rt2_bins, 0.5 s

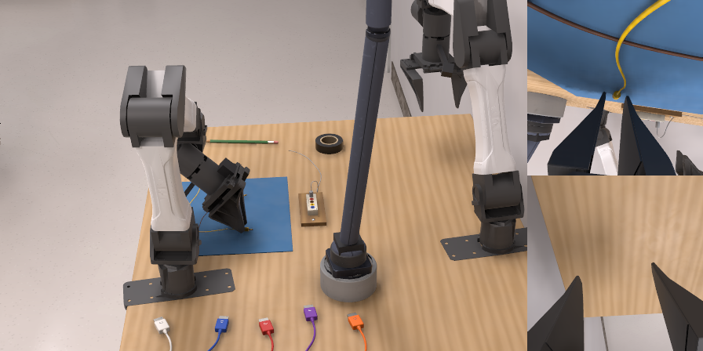R 400 -298 124, -5 1 -100, 1 100 1, 75. L 207 167 16, -23 -70 -67, 95 -31 0, 21. Camera -1207 298 993, 85 -11 -52, -16 -99 -5

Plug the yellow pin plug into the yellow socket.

0 128 128 128 128 128 128 0 128 128 126 128 129 129 185
